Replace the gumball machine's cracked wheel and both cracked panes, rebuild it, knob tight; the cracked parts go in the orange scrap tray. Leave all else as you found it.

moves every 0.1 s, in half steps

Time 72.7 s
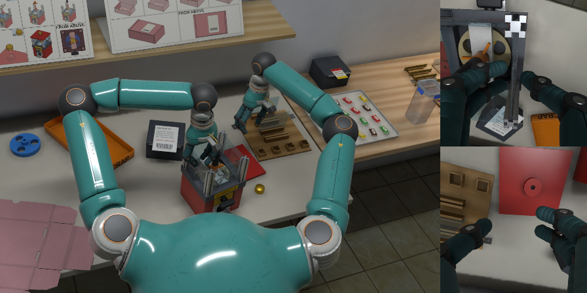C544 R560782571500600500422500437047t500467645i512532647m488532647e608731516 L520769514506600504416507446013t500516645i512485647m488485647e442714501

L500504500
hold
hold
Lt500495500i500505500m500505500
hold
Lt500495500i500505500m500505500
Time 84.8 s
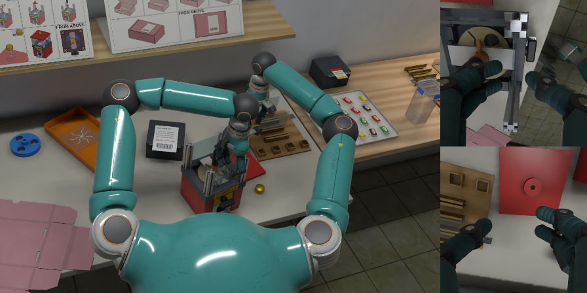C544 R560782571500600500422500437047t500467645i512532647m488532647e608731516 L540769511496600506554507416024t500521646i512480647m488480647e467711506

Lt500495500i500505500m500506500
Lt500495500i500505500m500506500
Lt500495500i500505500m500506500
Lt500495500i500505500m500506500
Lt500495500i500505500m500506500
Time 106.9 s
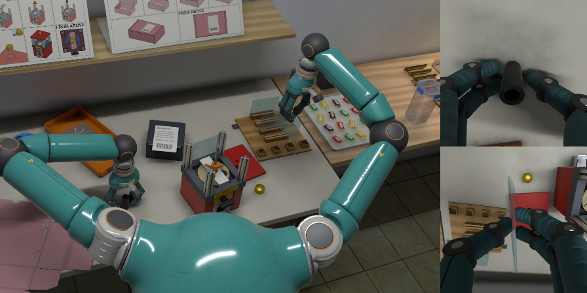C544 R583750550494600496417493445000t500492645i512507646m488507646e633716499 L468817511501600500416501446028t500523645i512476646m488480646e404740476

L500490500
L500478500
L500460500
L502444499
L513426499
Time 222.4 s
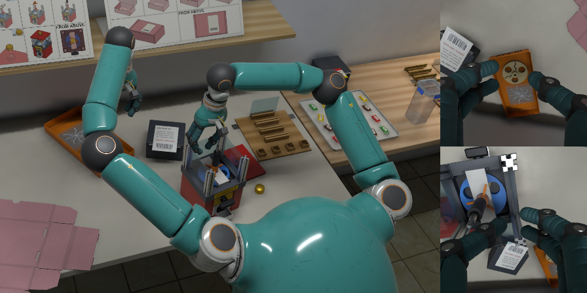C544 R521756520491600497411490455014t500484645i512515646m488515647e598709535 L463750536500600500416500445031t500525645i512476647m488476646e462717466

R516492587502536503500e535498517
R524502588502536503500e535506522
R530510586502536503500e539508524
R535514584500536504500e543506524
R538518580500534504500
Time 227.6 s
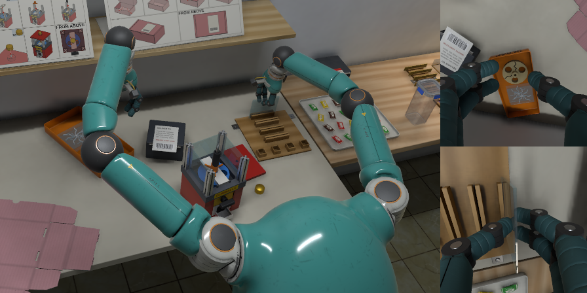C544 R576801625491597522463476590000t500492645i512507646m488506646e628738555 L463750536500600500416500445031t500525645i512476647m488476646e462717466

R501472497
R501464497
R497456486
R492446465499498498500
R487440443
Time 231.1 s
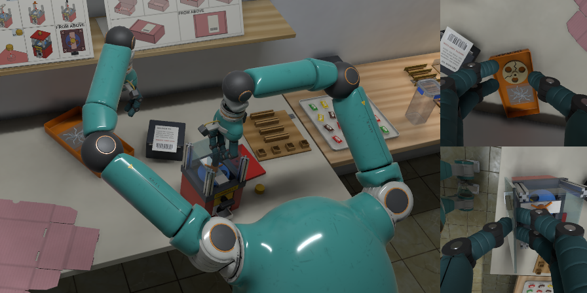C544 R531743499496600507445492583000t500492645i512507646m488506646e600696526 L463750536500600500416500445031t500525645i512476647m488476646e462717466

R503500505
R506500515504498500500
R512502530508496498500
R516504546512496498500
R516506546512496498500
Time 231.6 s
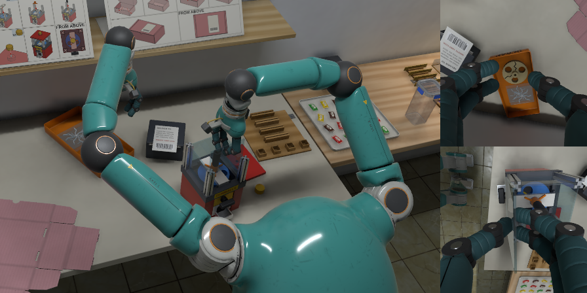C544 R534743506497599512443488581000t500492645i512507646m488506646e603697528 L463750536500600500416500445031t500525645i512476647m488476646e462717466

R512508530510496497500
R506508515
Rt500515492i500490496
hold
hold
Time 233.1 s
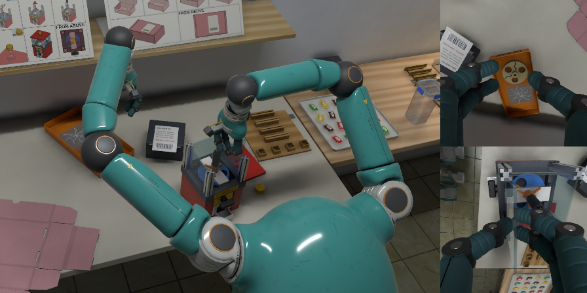C544 R535749510497599516442485580000t500492645i512507646m488506646e604699530 L463750536500600500416500445031t500525645i512476647m488476646e462717466

R508504507494500510500
R508504507494500510500
R507502505495500507500
hold
hold
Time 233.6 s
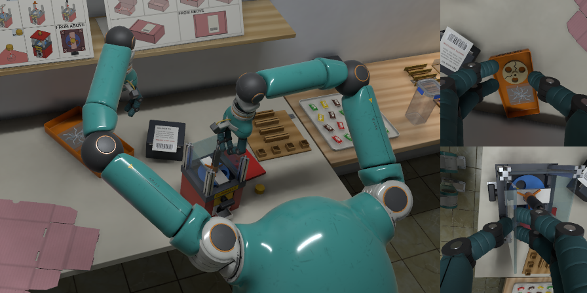C544 R537749511490599512443485580000t500492645i512507646m488506646e610700534 L463750536500600500416500445031t500525645i512476647m488476646e462717466

hold
hold
R500508500
R500518500
R501528502e502504503
R501532502
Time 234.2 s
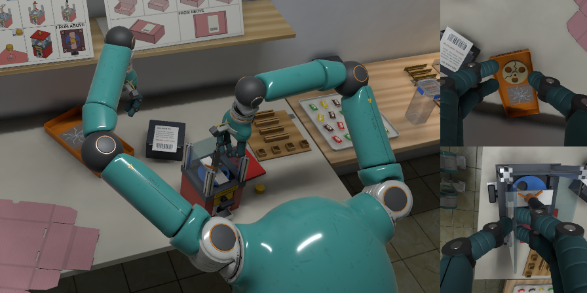C544 R537753511491599512443485580000t500492645i512507646m488506646e609701535 L463750536500600500416500445031t500525645i512476647m488476646e462717466

R503528501
R501520502
R500510500
hold
hold
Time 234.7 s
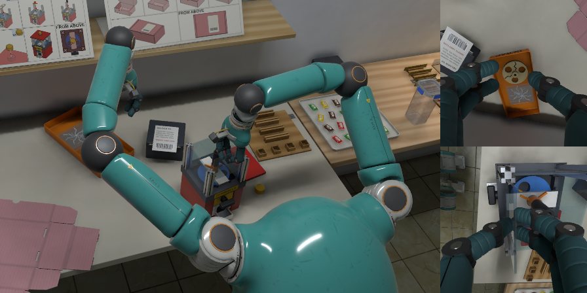C544 R537758511490599512443485580000t500492645i512507646m488506646e609703536 L463750536500600500416500445031t500525645i512476647m488476646e462717466

R500500500
R500502500
R500510500
R500522500
R500534500
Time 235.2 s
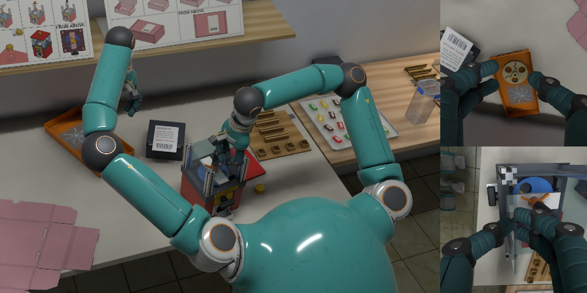C544 R537761511491599512443485580000t500492645i512507646m488506646e609704537 L463750536500600500416500445031t500525645i512476647m488476646e462717466

R500538500
R500534500
R500526500
R500518500
R500514500
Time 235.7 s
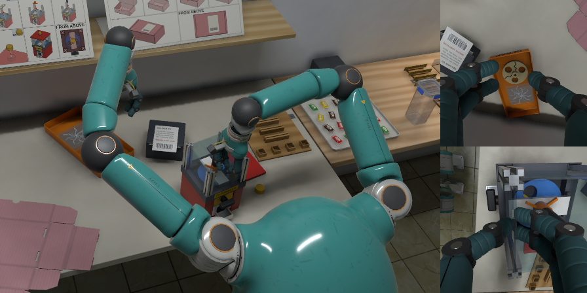C544 R537768511491599512443485580000t500492645i512507646m488506646e608707539 L463750536500600500416500445031t500525645i512476647m488476646e462717466

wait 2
R500500500
hold
Rt500511495i500492497m500490496
R500502500t500504498i500497499m500497499
Rt500499500i500501500m500501500
Rt500498500i500502500m500502500
Rt500497500i500503500m500503500
Rt500496500i500504500m500504500
Rt500494500i500505500m500506500
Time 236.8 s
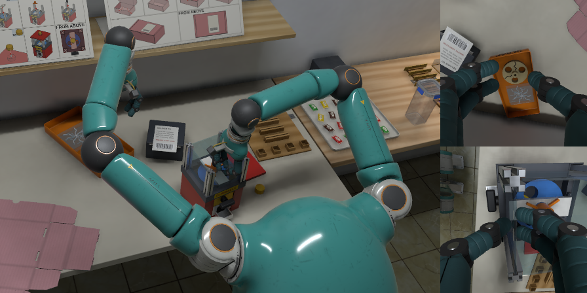C544 R537769511491599512443485580003t500489645i512510646m488509647e608708539 L463750536500600500416500445031t500525645i512476647m488476646e462717466

Rt500496500
R500496500t500495500i500506500m500507500
R500486500t500488500i500513500m500513500
R500470500t500483500i500517500m500518500
R503454496
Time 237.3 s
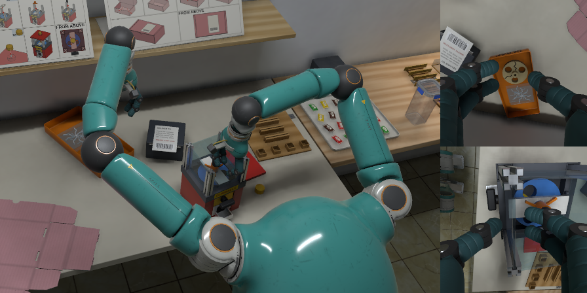C544 R537767511491599512443485580024t500479645i512520647m488520647e608707538 L463750536500600500416500445031t500525645i512476647m488476646e462717466

R509446500500496500500i500509500m500509500e515474489
R521454513499486498500e530482500
R534468532499478498500
R541484546500470496500
R546496554500464496500
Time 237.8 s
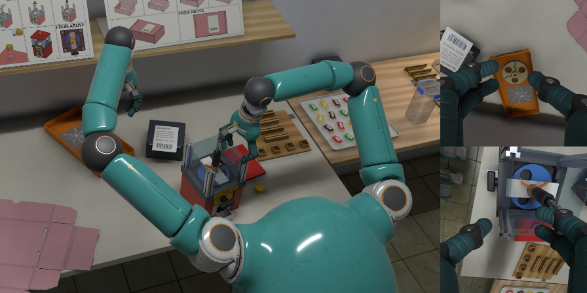C544 R544756517490599510430486570047t500467645i512531647m488531647e617705540 L463750536500600500416500445031t500525645i512476647m488476646e462717466

R546502557500464496500
R544506558500464496500
R539514558500462496500
R535522558500462496500e545528519
R529530557500464496500
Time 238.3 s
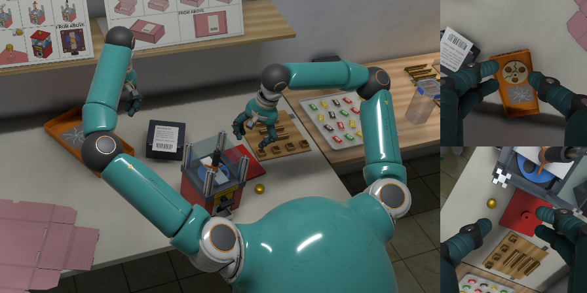C544 R556759532491599506410489542047t500467645i512531647m488531647e631713547 L463750536500600500416500445031t500525645i512476647m488476646e462717466

R524536555500464496500
R518542554500464496500
R512548550500464496500
R506554544500464496500
R500558541501462497500
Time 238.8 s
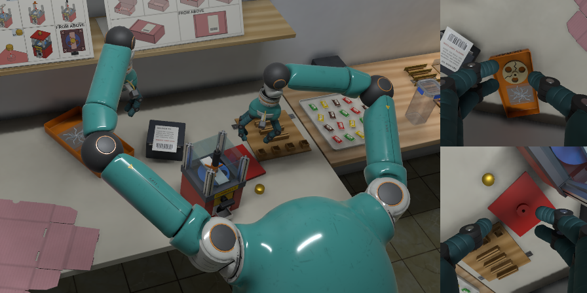C544 R560771546494600503401493509047t500467645i512531647m488531647e637724552 L463750536500600500416500445031t500525645i512476647m488476646e462717466

R496562539501462497500
R493562536500464496500e491532509
R489562534500464496500e486530508
R487564530501462497500e483532507
R485568527501462497500
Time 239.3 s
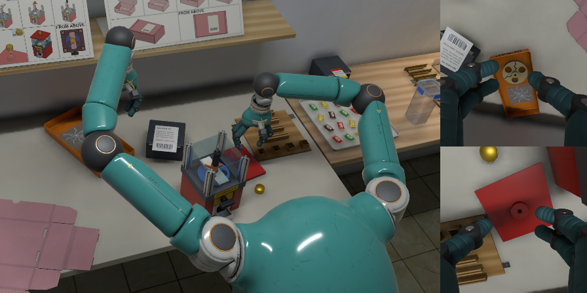C544 R559787555496600501403497477047t500467645i512531647m488531647e634733554 L463750536500600500416500445031t500525645i512476647m488476646e462717466

R485566527501464497500
R482562526501464497500
R482558521500468496500
R487544514501476497500
R491528509502484499500
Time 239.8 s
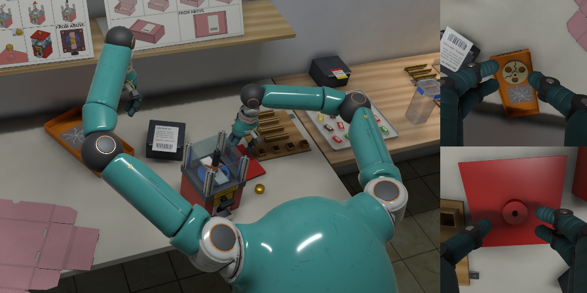C544 R554805562500600500416500446047t500467645i512531647m488531647e628743555 L463750536500600500416500445031t500525645i512476647m488476646e462717466

hold
R498502501
R500500500500500500500
hold
R500504500
R498514501500504500500
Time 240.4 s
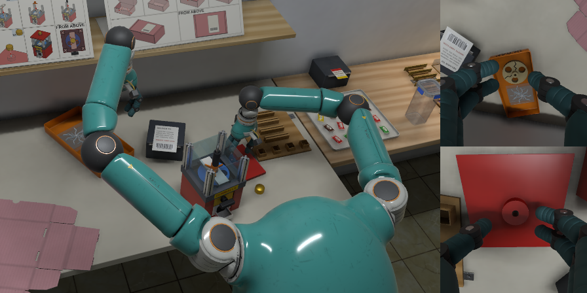C544 R554807563500600500418500443047t500467645i512531647m488531647e627744555 L463750536500600500416500445031t500525645i512476647m488476646e462717466

R497526502500506500500
R497538502500504500500
R498540501
R500530500
R500516500e500502500
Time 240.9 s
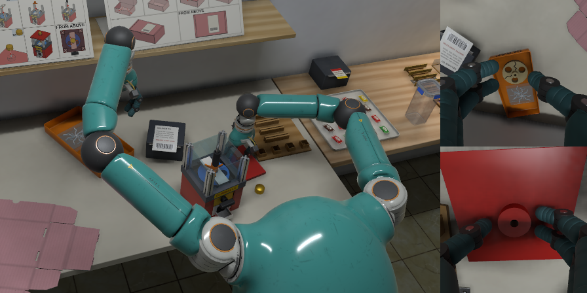C544 R553815563500600500416500445047t500467645i512531647m488531647e626749556 L463750536500600500416500445031t500525645i512476647m488476646e462717466

R500508500
hold
hold
Rt500505500i500496500m500495500
hold
Ri500495500
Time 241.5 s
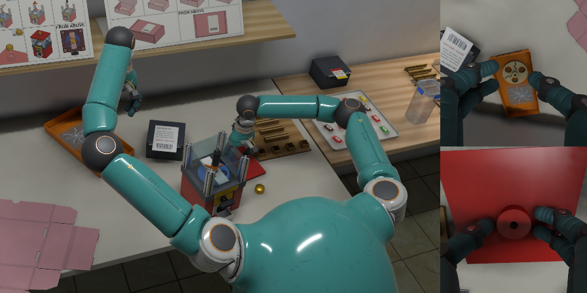C544 R553816563500600500416500445042t500470645i512529646m488529646e626748556 L463750536500600500416500445031t500525645i512476647m488476646e462717466

Rt500505500i500496500m500495500
Ri500496500m500496500
Rt500505500i500496500m500496500
Rt500505500i500496500m500496500
Ri500496500m500496500
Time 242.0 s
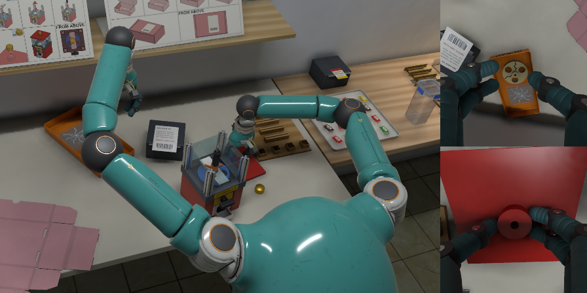C544 R553816563500600500416500445031t500475645i512524646m488523646e626748556 L463750536500600500416500445031t500525645i512476647m488476646e462717466

Rt500499500i500496500m500496500
Rt500503500i500498500m500498500
Rt500513495i500491497m500491497
Rt500524491i500485495m500485495
Rt500527488i500481493m500481493
hold
Ri500480493m500481493
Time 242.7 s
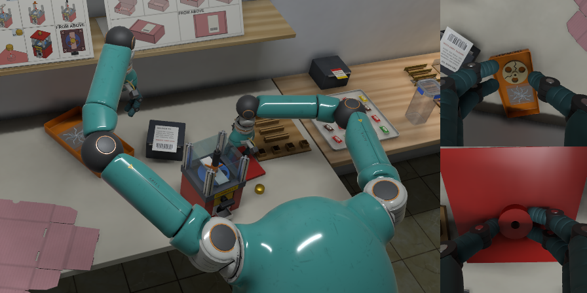C544 R553816563500600500416500445026t500478645i512522646m488520646e626748556 L463750536500600500416500445031t500525645i512476647m488476646e462717466

hold
hold
R502490499
R502476499
R500456500t500522491i500482494m500483494
R503440498t500525489i500480493m500481493
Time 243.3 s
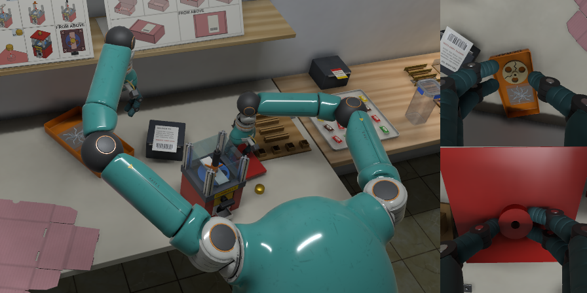C544 R553811563500600500416500445026t500478645i512522646m488520646e627746556 L463750536500600500416500445031t500525645i512476647m488476646e462717466

R508422498
R514410497e516450496
R517400493e515442494
R516396491
R512396489
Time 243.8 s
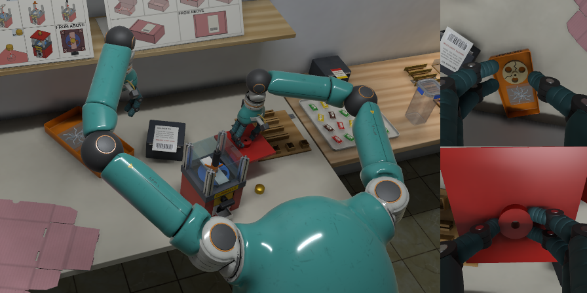C544 R556790562500600500416500445026t500478645i512522646m488520646e630733554 L463750536500600500416500445031t500525645i512476647m488476646e462717466

R510396485
R504398479
R496400472e488446482
R483406461500498500500
R472416449e465444474
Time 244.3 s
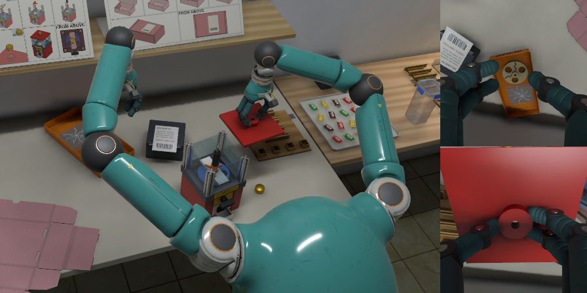C544 R557762556500600500416500445026t500478645i512522646m488520646e628720550 L463750536500600500416500445031t500525645i512476647m488476646e462717466

R458434437e457442469
R446452427e443454468
R437472423e435472470
R433490425e433482471
R436500430e433488471
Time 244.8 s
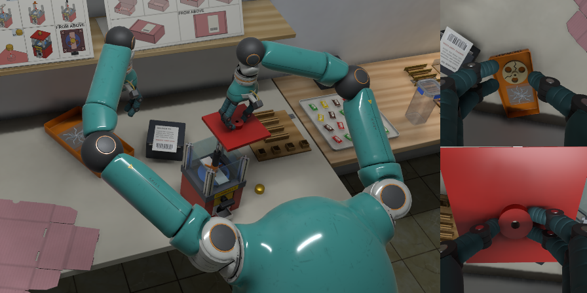C544 R541748536500600500417500445026t500478645i512522646m488520646e612709542 L463750536500600500416500445031t500525645i512476647m488476646e462717466

R443506438500498500500e442496473
R457508455e457502480
R474504473e474498487
R490500490
R498498497
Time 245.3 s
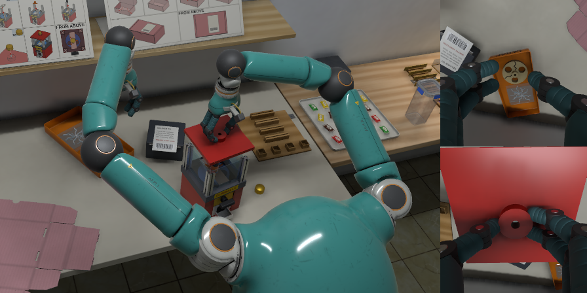C544 R531750525500600500417500444026t500478645i512522646m488520646e602709537 L463750536500600500416500445031t500525645i512476647m488476646e462717466

hold
hold
R501506502
R501514502498498501500
R501518502498496501500
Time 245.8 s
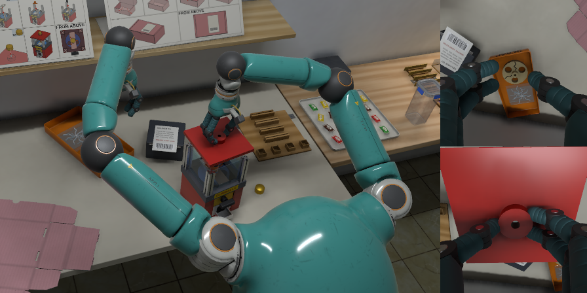C544 R531752525500600500418500443026t500478645i512522646m488520646e602710537 L463750536500600500416500445031t500525645i512476647m488476646e462717466

R501516502498496501500
R501508502
hold
R500498500
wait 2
R500502500
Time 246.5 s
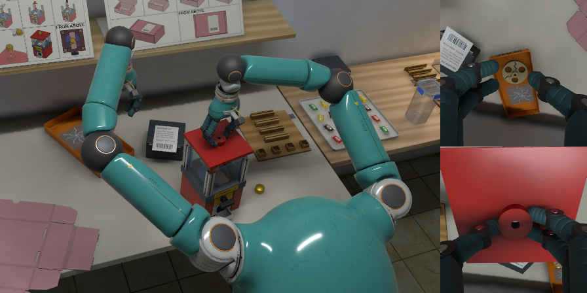C544 R531754525499600499418499442026t500478645i512522646m488520646e603711539 L463750536500600500416500445031t500525645i512476647m488476646e462717466

R499506503
R499510503
R500510500
R502510499
R502510499
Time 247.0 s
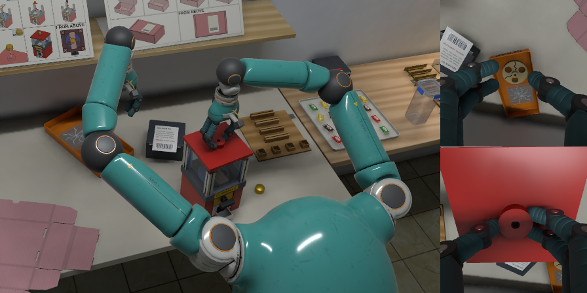C544 R531757525499600499418499442026t500478645i512522646m488520646e603713539 L463750536500600500416500445031t500525645i512476647m488476646e462717466

R500510500
R498510501
R498510501
R501510502
R501510502
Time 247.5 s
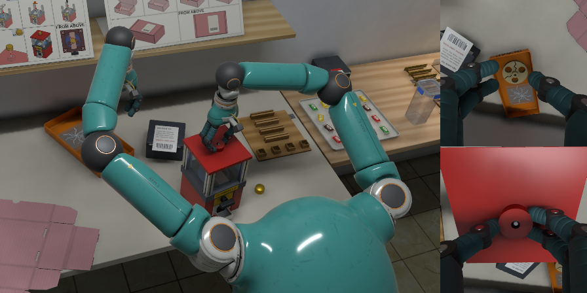C544 R531760525500600499418499442026t500479645i512522646m488520646e603714540 L463750536500600500416500445031t500525645i512476647m488476646e462717466

R501510502
R499510503
R499508503
R499504503
hold
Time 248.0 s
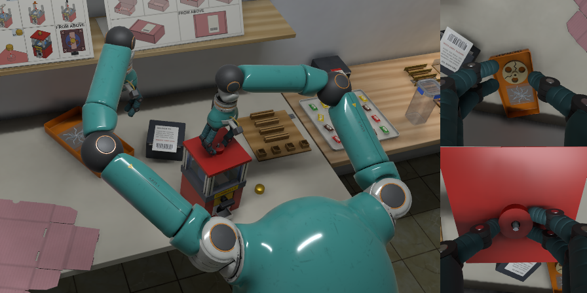C544 R531762525500600499418499442025t500479645i512522646m488520646e603715541 L463750536500600500416500445031t500525645i512476647m488476646e462717466

Rt500524490i500479492
hold
R499502503t500518493i500484495m500485495
Rt500506498i500494499m500495499
Rt500499500i500501500m500501500
R499504503t500498500i500502500m500502500
Rt500497500i500503500m500503500
Rt500496500i500504500m500504500
Rt500492500i500508500m500509500
Rt500491501i500509500m500510500
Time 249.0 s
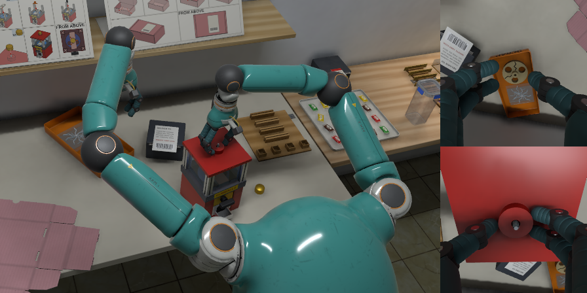C544 R531762526499600499418499442037t500473644i512528646m488526646e603715541 L463750536500600500416500445031t500525645i512476647m488476646e462717466

R500498500t500490501i500508500m500510500
R502488499t500492501i500506500m500507500e499488494
R501470497t500496501i500500501m500501501e500478488
R502450499t500502500i500498500m500498500
R510448501500494500500i500497500
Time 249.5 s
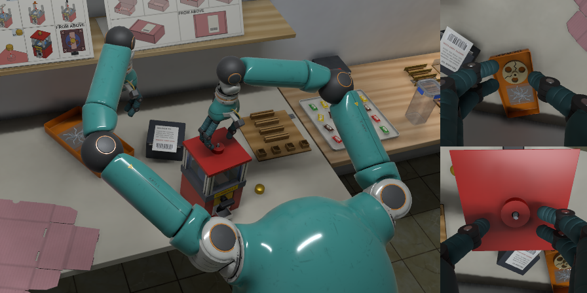C544 R532754526499600499419499442050t500466646i512533647m488533646e603712539 L463750536500600500416500445031t500525645i512476647m488476646e462717466

R530466509502484499500m500498500
R550488516502474499500t500502500
R564504520500468500500i500499500
R567514522500466500500m500499500e565514530
R567520522500464500500e567514527
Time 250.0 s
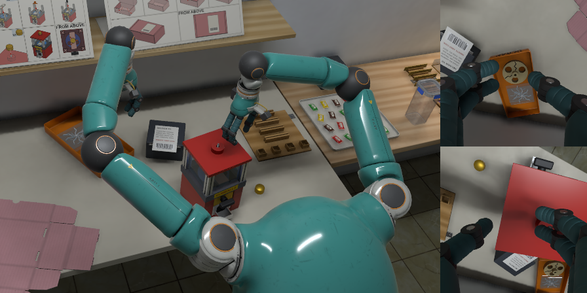C544 R547753530499600500437500422046t500468645i512531646m488531646e616712544 L463750536500600500416500445031t500525645i512476647m488476646e462717466

R567526522499464498500
R563532522499464498500
R558540522500464500500
R550548520500466500500
R541556516500466500500
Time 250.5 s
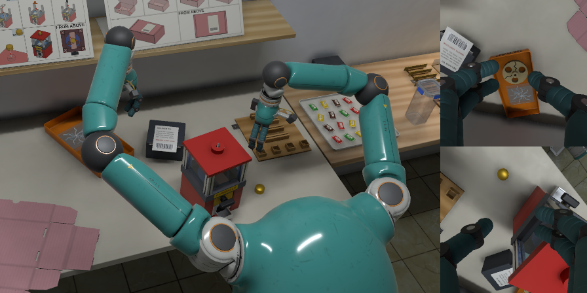C544 R562763535499600500464500407046t500468645i512531646m488531646e632721551 L463750536500600500416500445031t500525645i512476647m488476646e462717466

R529564511500464500500
R521570509500464500500e529536511
R517572506502466499500
R514572504502464499500
R511574503500464500500
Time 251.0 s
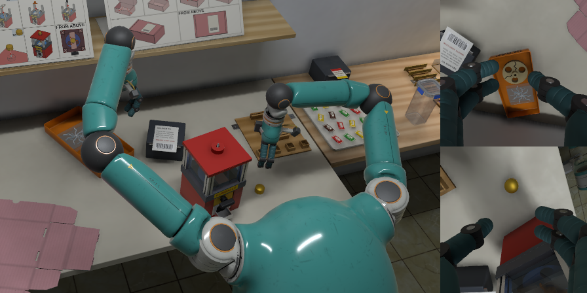C544 R568784537500600500501500400046t500468645i512531646m488531646e640732554 L463750536500600500416500445031t500525645i512476647m488476646e462717466

R510574501500466500500
R511574499500466500500
R509574500500464500500
R509572500500466500500e514534504
R511564499500470500500
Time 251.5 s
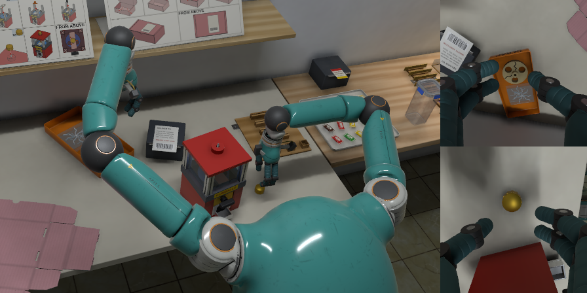C544 R571804537500600500534500406046t500468645i512531646m488531646e642743556 L463750536500600500416500445031t500525645i512476647m488476646e462717466

R508546498500478500500
R503526498500488500500
R500510500
R500502500500498500500
hold
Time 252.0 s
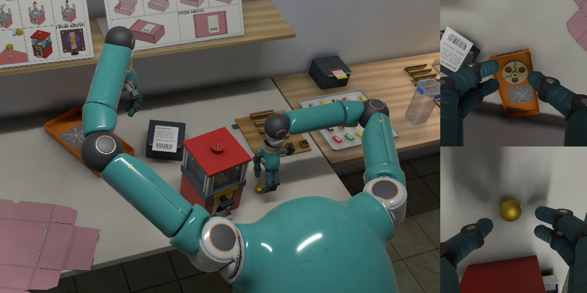C544 R572809537500600500542500409046t500468645i512531646m488531646e643747556 L463750536500600500416500445031t500525645i512476647m488476646e462717466

hold
R499512503t500501500
R497526506t500508498i500495499m500495499
R497536506t500503500i500497500m500497500
R497540504t500507498i500495499m500495499
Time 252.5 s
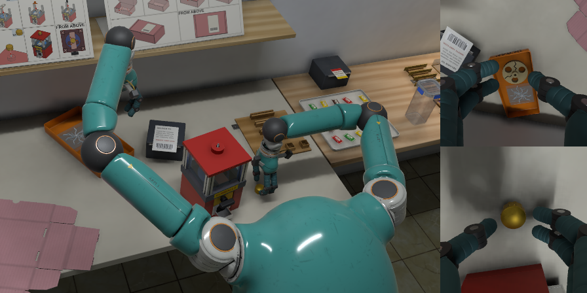C544 R571815538500600500542500409038t500473645i512528646m488528646e643750556 L463750536500600500416500445031t500525645i512476647m488476646e462717466

R500534500t500514496i500489498m500489498
R500522500t500498501i500500501m500500501
R500510500m500502501
Rt500489503
Rt500495501i500505501m500505501
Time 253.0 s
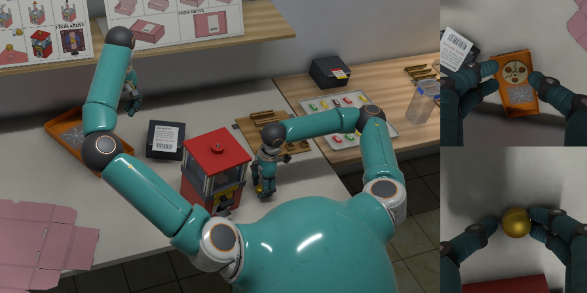C544 R571819538500600500542500409035t500473645i512525646m488525646e643753556 L463750536500600500416500445031t500525645i512476647m488476646e462717466

Rt500496501i500505501m500504501
Rt500503501i500498501m500498501
Rt500504500i500496500m500496500
Rt500505500
Rt500506500i500495500m500495500
Ri500495500m500495500
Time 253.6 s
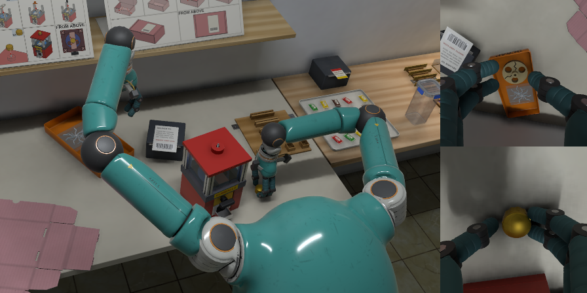C544 R571819538500600500542500409030t500475646i512522647m488522646e643753556 L463750536500600500416500445031t500525645i512476647m488476646e462717466

Rt500506500
Rt500506499i500495500m500495500
Rt500507499i500495500m500495500
Rt500502499i500499500m500498500
Rt500509497i500494498m500495498
Rt500517494i500489496m500489496
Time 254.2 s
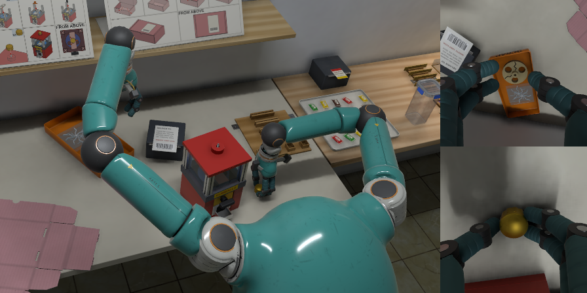C544 R571819538500600500542500409023t500478646i512518647m488518647e643753556 L463750536500600500416500445031t500525645i512476647m488476646e462717466

Rt500523490i500484494m500484494
hold
Ri500484494m500484494
hold
hold
R502492499
